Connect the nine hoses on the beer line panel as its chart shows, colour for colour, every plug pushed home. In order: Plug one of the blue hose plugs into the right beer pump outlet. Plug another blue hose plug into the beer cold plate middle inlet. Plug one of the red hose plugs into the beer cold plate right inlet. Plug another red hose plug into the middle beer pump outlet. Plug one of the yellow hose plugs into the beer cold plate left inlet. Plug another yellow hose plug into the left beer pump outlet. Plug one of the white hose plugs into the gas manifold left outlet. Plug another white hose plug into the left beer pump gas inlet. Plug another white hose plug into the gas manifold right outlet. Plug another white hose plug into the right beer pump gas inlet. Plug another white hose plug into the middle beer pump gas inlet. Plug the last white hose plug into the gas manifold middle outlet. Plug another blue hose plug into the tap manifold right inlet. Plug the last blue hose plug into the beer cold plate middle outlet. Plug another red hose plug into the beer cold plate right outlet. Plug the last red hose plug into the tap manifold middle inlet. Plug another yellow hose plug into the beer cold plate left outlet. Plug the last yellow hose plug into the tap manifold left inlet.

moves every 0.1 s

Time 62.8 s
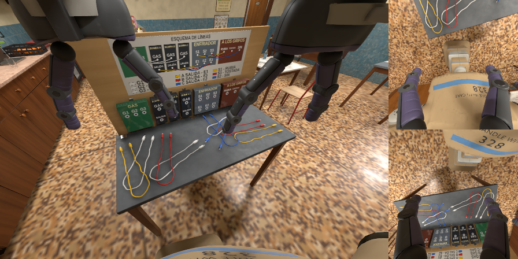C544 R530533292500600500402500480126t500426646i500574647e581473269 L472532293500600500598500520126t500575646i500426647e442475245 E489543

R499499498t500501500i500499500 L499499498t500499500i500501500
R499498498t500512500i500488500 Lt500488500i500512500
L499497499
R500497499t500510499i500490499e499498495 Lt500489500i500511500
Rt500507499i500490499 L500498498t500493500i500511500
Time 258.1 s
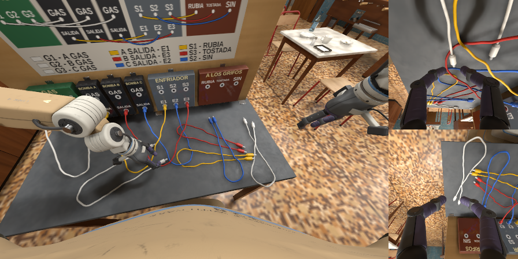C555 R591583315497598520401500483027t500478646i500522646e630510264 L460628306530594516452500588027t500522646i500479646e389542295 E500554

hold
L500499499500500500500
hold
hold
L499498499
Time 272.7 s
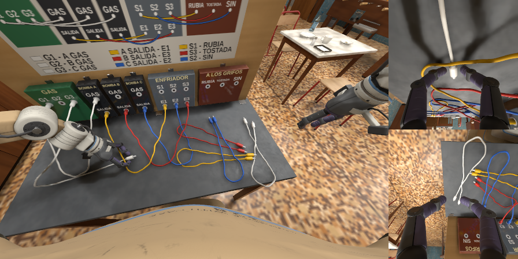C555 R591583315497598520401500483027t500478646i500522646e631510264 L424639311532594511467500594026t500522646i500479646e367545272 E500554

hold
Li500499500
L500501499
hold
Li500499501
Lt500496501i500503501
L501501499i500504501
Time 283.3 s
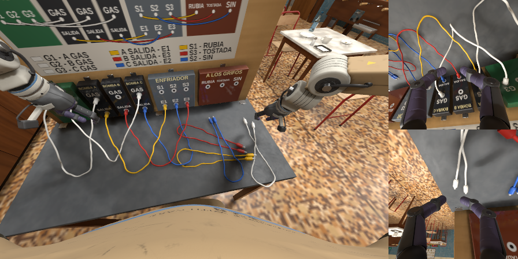C555 R580617350504591541400501508027t500478646i500522646e613528292 L411585320503597522401500513027t500522646i500479646e371509266 E500554

R497528514504503500500 L491496481498504500500
R499520507 L496497490
R500512503 L499498495
R501505500501500500500 L500499498500500501500
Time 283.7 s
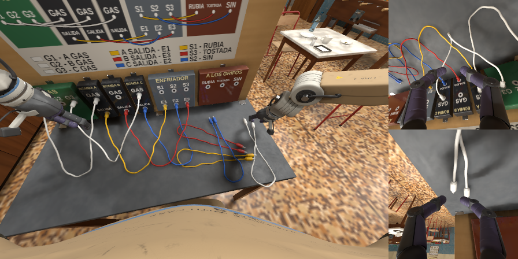C555 R579629356506589544401500512027t500478646i500522646e610535296 L408584314504598520401501517027t500522646i500479646e368511262 E500554

hold
hold
L501498499
hold
hold
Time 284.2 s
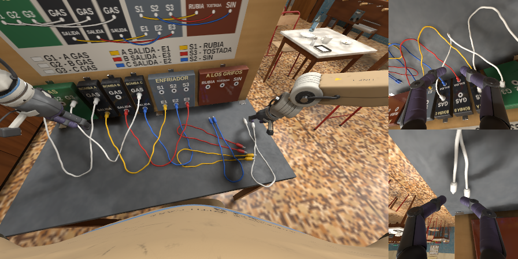C555 R579629356506589545401500512027t500478646i500522646e610535296 L408584314503598521401500517027t500522646i500479646e368510262 E500554

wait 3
L501498499
hold
hold
L501499499
hold
R500503500
R500511501500501500500
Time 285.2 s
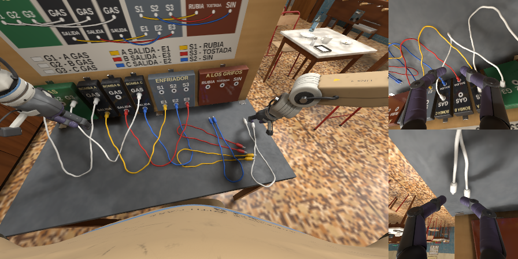C555 R579630357506589545401500512027t500478646i500522646e610536296 L408584314503598521401500517027t500522646i500479646e368510262 E500554

R501519501
R500523501
R500520501
R501512501
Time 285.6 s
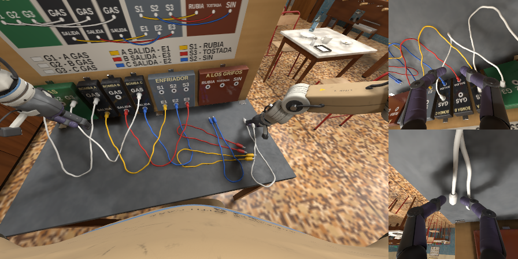C555 R579639358506589544401500513027t500478646i500522646e607542297 L408584314503598521401500517027t500522646i500479646e368510262 E500554

R501505500
R500501499
hold
hold
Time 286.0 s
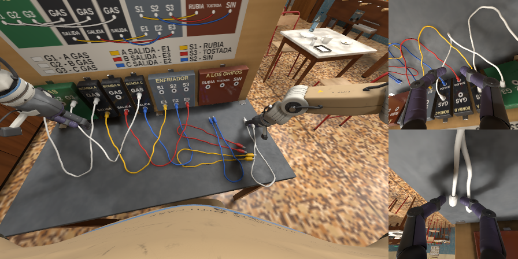C555 R579640358506589545401500513027t500478646i500521646e607543297 L408584314503598521401500517027t500522646i500479646e368510263 E500554

hold
hold
R501501499t500505500i500496500
R501501500
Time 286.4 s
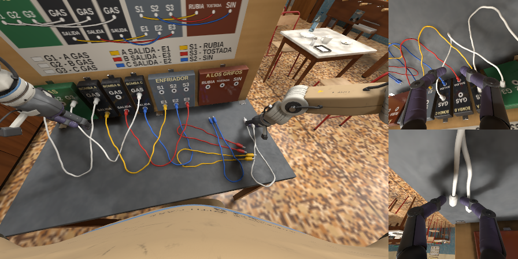C555 R579640358506589545401500513024t500479646i500520646e607543297 L408584314503598521401500517027t500522646i500479646e369510263 E500554

R500502500i500496500
R500503499t500505500i500496500
Ri500496500
R500503499500500501500t500505500i500496500
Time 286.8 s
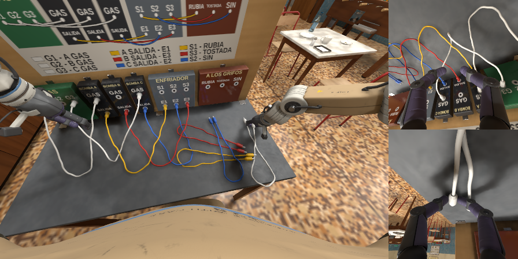C555 R579640359507589545401501513016t500483646i500515646e607543298 L408584314503598521401500517027t500522646i500479646e369510263 E500554

R500503499t500505500i500496500
Rt500501500i500499500
Rt500511495i500484493
Rt500522489i500469483
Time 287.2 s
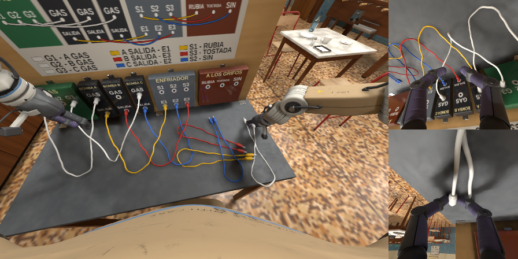C555 R579640359507589545401501513013t500484646i500513646e607543298 L408584314503598521401500517027t500522646i500479646e369510263 E500554

Rt500530483i500461473
Rt500528484i500462474
Ri500462475
R497498497
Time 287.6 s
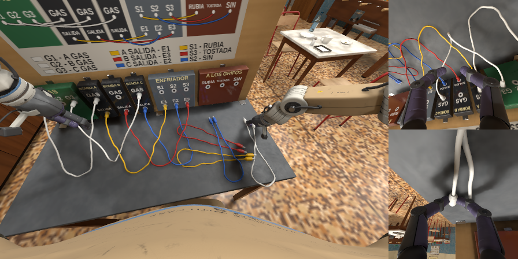C555 R579640359506589545401500513010t500486645i500512645e607543298 L408584314503598521401500517027t500522646i500479646e368510263 E500554

R493493495500499501500
R489485495500497500500e498490502
R487476494500496500500t500522489i500469482e497483502
R485470493500497500500t500516493i500477488
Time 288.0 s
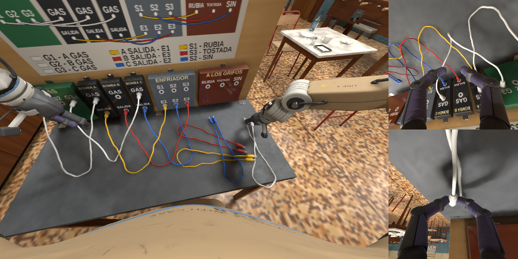C555 R574633356504589546400500509010t500486645i500512645e607539297 L408583314503598521401500517027t500522646i500479646e368510262 E500554

R485467494500497500500t500513495i500480491
R485467494500497500500t500517493i500476488
R485467494500497500500t500520491i500472485
R485466494499497500500t500523488i500468481
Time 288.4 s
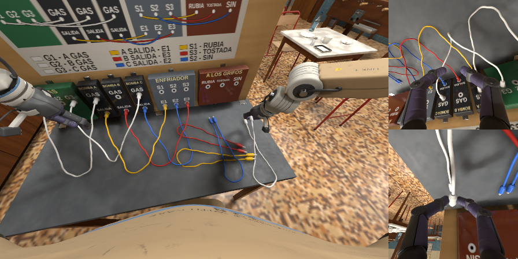C555 R567619354502589546400500504010t500485645i500512645e607530297 L408584314503598521401500517027t500522646i500479646e368510262 E500554

R485466494499497500500t500526486i500465478e495478499
R485466494500497500500t500528484i500462475e493476499
R485466495500497500500
R486466495499497500500
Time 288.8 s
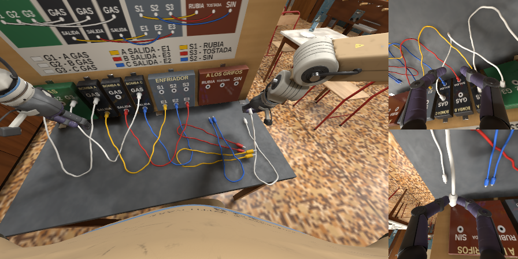C555 R561605352500589546400500500010t500486645i500512645e604521297 L408584314503598521401500517027t500522646i500479646e369510262 E500554

R486466494499497500500t500527485
R485466494500496500500
R485466494500496500500
R485466494500497501500
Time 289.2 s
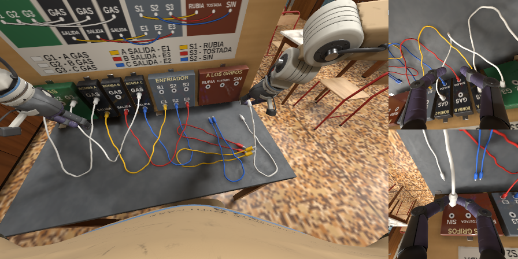C555 R555591350497589546400500494010t500486645i500512645e602513295 L408584314503598521401500517027t500522646i500479646e369510262 E500554

R485466494499497501500
R486466494499497500500t500522489i500468482e489479495
R486466494500497500500t500516493i500476488e488479494
R486466494500497500500t500519491i500472485e487477492
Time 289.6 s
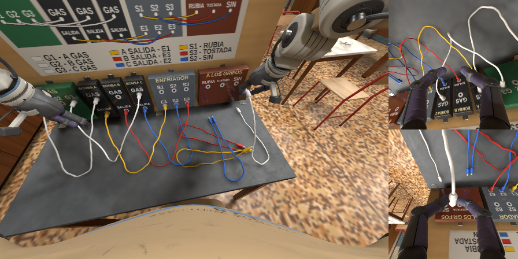C555 R548577348495589546401499490010t500486645i500513645e598504292 L408584314503598521401500517027t500522646i500479646e369510262 E500554

R485466494500497500500t500513495i500480491e486475490
R485465494500497500500t500512495i500482492e486477490
R486466494499497500500e487481491
R487468494499497500500
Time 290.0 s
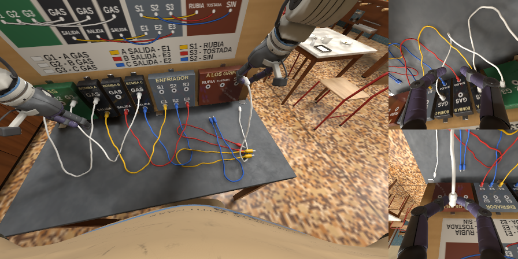C555 R542563346493589545401499486011t500485645i500513646e593494288 L408584314503598521401500517027t500522646i500479646e369510262 E500554

R488470494500497500500
R490475495500497500500e489485491
R493482496e491487491
R497489497e494492495
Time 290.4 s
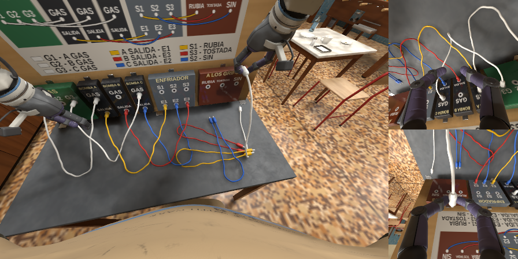C555 R537554344492589545402500482011t500485645i500513646e589488284 L408584314503598521401500517027t500522646i500479646e369510263 E500554

Re497498499
hold
hold
hold
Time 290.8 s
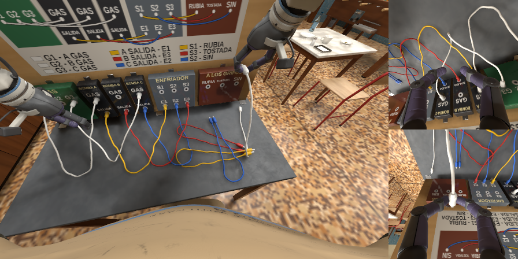C555 R537553344491589545402499482011t500485645i500513646e588487283 L408584314503598521401500517027t500522646i500479646e369510263 E500554

hold
hold
R502499499
hold
hold
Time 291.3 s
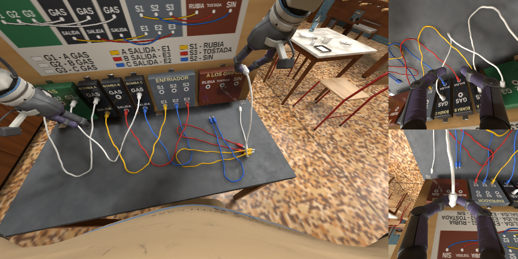C555 R537553344492589545402499482011t500485645i500513646e589487283 L408584314503598521401500517027t500522646i500479646e369510263 E500554

hold
B500502503
B501508512
B501517526
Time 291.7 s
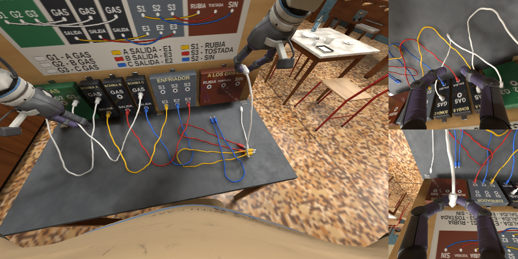C555 R537553344491589545402499482011t500485645i500513646e587487284 L408583314503598521401500517027t500522646i500478646e367510262 E500554

B501527540
B502535552
B502542562
B502547570
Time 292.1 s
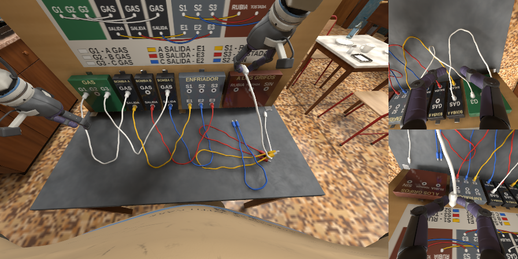C555 R537553344491589545402499482011t500485645i500513646e588487283 L408584314503598521401500517027t500522646i500478646e368510262 E500554

B502550574
B501551576
B501549574
B501545567
